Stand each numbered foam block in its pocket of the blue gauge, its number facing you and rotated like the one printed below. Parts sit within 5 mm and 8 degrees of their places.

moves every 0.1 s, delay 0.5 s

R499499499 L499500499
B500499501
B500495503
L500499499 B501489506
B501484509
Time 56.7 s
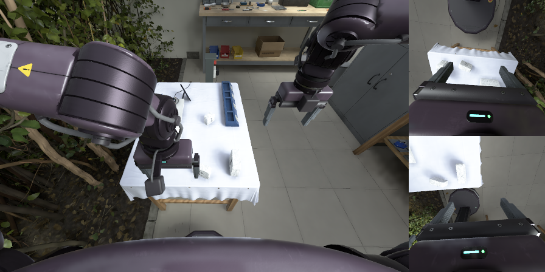C551 R562585331500600500600500500110e602500268 L480594293500600500400500500110e407512289

L503499499 B502479512
B502474514
B503470517
B503466520
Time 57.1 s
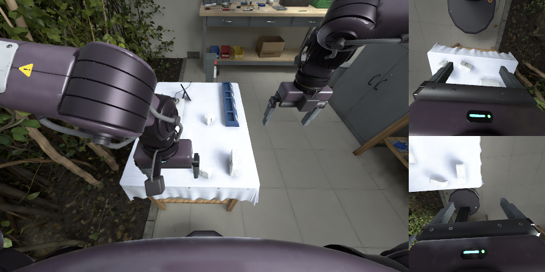C551 R562584331500600500600500500110e602500268 L480595293500600500400500500110e407512289

B503461523
B504457525
B504453527
B505449528
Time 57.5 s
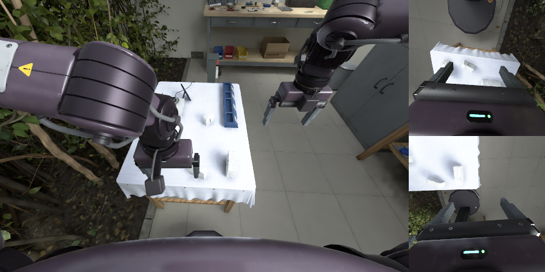C551 R562584331500600500600500500110e601500267 L480594293500600500400500500110e406512290

B505446530
R501500499 B506444532
B506441534
B506439535
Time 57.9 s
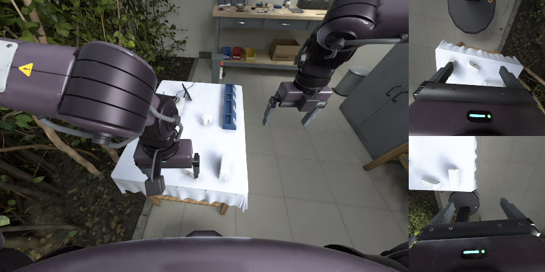C551 R562584331500600500600500500110e600500267 L480594293500600500400500500110e405512290

B506437536
B506436537
B506435538
B507434538
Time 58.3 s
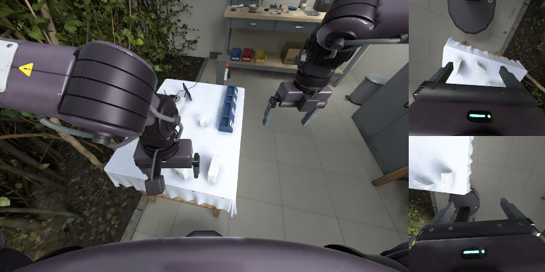C551 R562584331500600500600500500110e599500267 L480594293500600500400500500110e404512290

B507433538
B507434538
B507435537
B507436536
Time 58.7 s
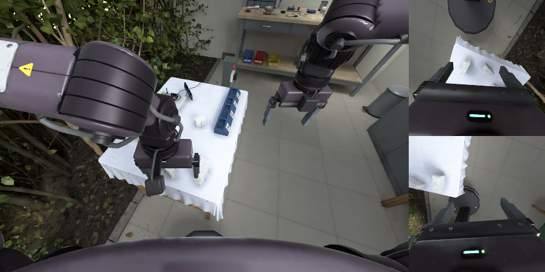C551 R562585331500600500600500500110e599500266 L480594293500600500400500500110e404512290

B506437536
B506439535
B506441534
B505444532
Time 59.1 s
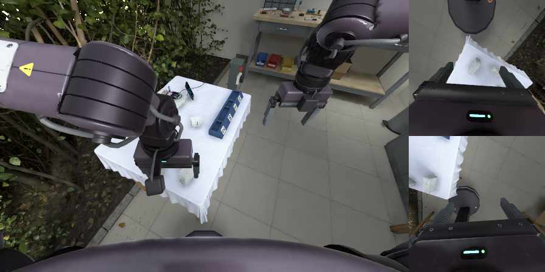C551 R562585331500600500600500500110e599500266 L480594293500600500400500500110e404512290

B505447530
B505450529
B504454527
B503458525
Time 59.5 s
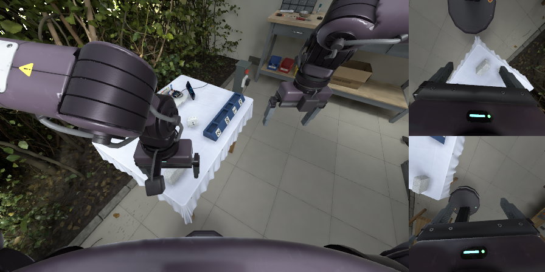C551 R562585331500600500600500500110e599500267 L480594293500600500400500500110e404512290

B503462522
B503465519
B503470516
B502475514
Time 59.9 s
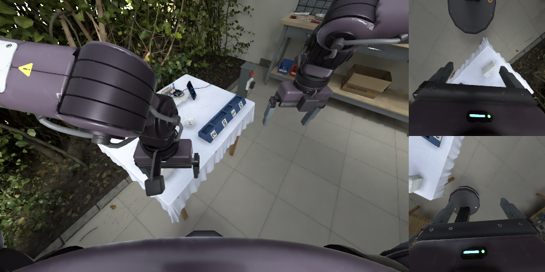C551 R562585331500600500600500500110e600500267 L479594293500600500400500500110e404512290

B502480512
B501485509
B501491506
B500496503
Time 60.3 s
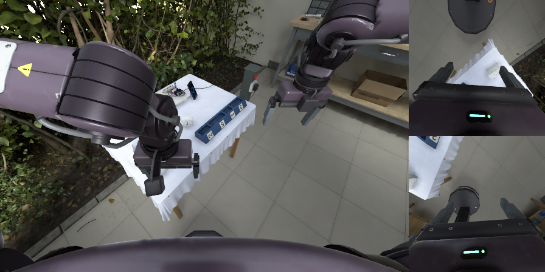C551 R562585331500600500600500500110e600500267 L479594293500600500400500500110e405512290

B502497503
B506495507
B513490513
B519485520
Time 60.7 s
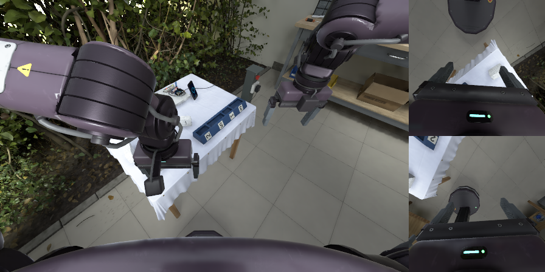C551 R562585331500600500600500500110e601500268 L479594293500600500400500500110e405512289

B525480526
B530476532
B535472537
R500499498 B539469542
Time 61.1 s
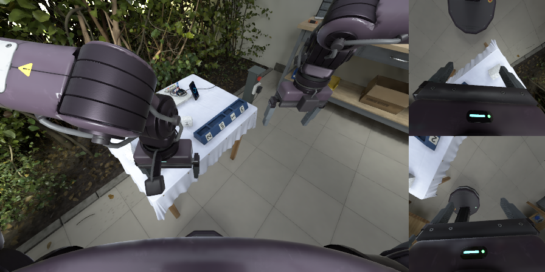C551 R562584331500600500600500500110e603500268 L480594294500600500400500500110e407512290

B543467547
B547464551
B550462553
B553460555
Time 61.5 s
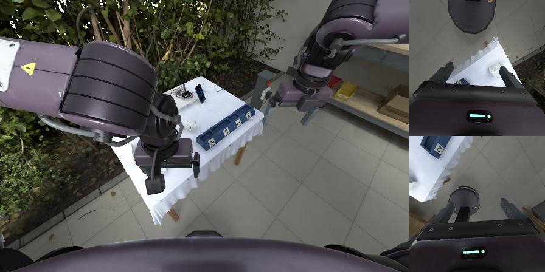C551 R562585332500600500600500500110e601500265 L480594294500600500400500500110e406512289

B554459557
B555459558
B555459558
B554459557
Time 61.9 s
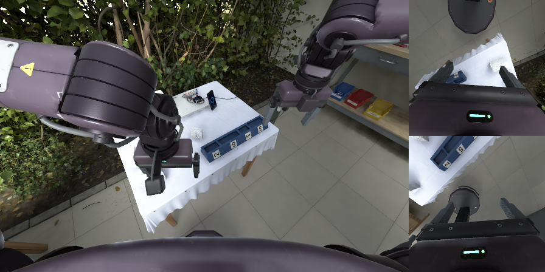C551 R562584332500600500600500500110e601500264 L480594294500600500400500500110e406512289

B553460556
B551462554
B549463552
B545466548
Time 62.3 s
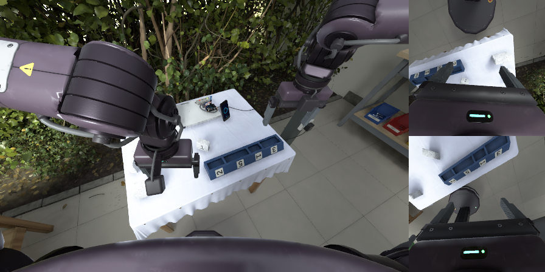C551 R562585331500600500600500500110e600500263 L480594293500600500400500500110e405512288

B541469544
B536472539
B531475534
B526479528
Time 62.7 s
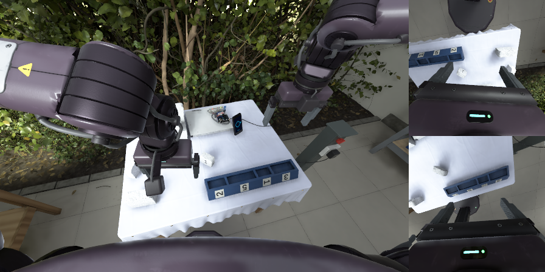C551 R562585331500600500600500500110e600500263 L479594293500600500400500500110e405512288

B521483523
B515488516
B509492510
hold
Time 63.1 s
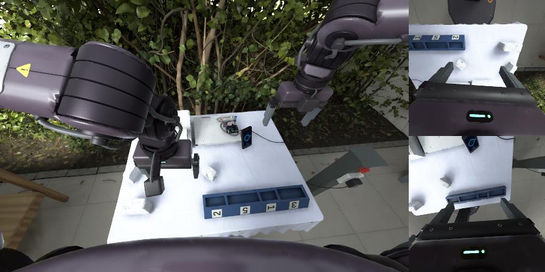C552 R562585331500600500600500500110e601500264 L479594293500600500400500500110e406512288

hold
hold
hold
hold
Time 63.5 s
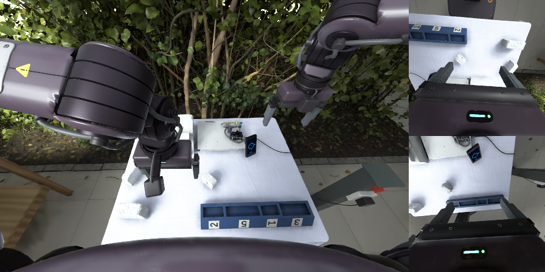C552 R562585331500600500600500500110e601500266 L479594293500600500400500500110e406512288

hold
hold
hold
hold
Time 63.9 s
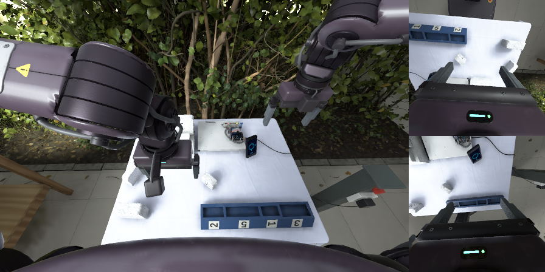C551 R562584331500600500600500500110e603500268 L480594293500600500400500500110e407512289

R499497498 L499497499
R499491499e498491503 L499491499e500492501
R500482500e498482503 L500483499e501483501
R500476499e498478502 L500476499e500478500
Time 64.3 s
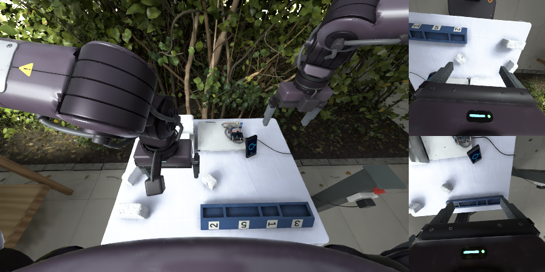C551 R562585331500600500600500500110e602500268 L480594293500600500400500500110e407512289

R499474498e497478501 L499474498e500478499
R499476498e497479502 L499476498e500479500
R499479499e498480503 L499479499e500480501
R499480499e498480503 L500480500e501480501
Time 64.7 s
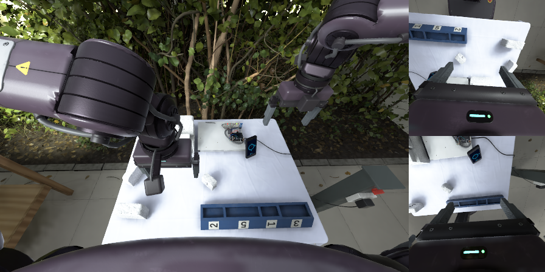C551 R562584331500600500600500500110e602501267 L480594293500600500400500500110e407513289

R500481499e499480503 L500482499e501481502
R500487499e500483504 L500487499e501484503
hold
L499499498
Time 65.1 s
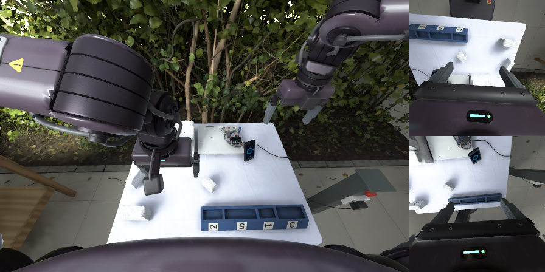C551 R562583331500600500600500500110e602501267 L480593293500600500400500500110e407512288

hold
hold
R499498498
L499500499500499500474
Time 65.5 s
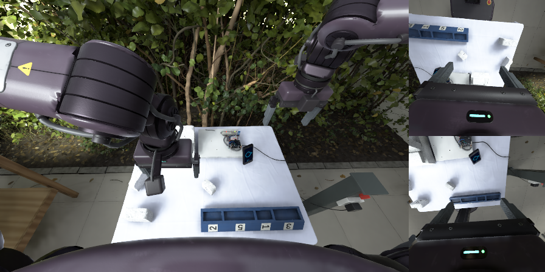C551 R562585331500600500600500500110e602501268 L480595293500600500400500500110e407512289

L498504501500497498500e496502498
L496511503499494496500e489504495
R499499499 L491520506498488494500e481512494
L486530508498482492500e473525494
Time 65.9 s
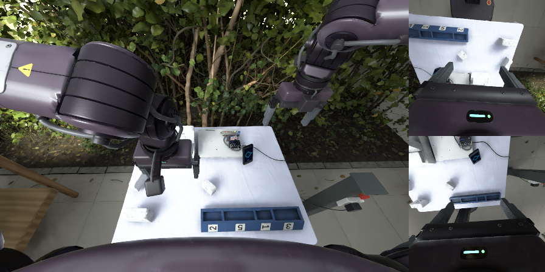C551 R562585331500600500600500500110e602500268 L480594293500600500400500500110e407512289

L481539510497476491500e466536492
L476545511497473491500e465539486
L473548509497472493500e467542483
L471548505497472495500e469542479
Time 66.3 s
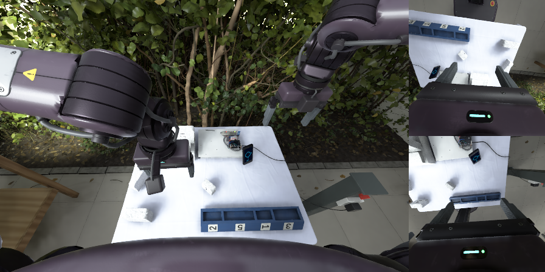C551 R562585331500600500600500500110e602500268 L478598295504600499400504493085e404513288

L469547502498472498500
L467546498498472500500
L466545495497473501500
L465544492497474503500
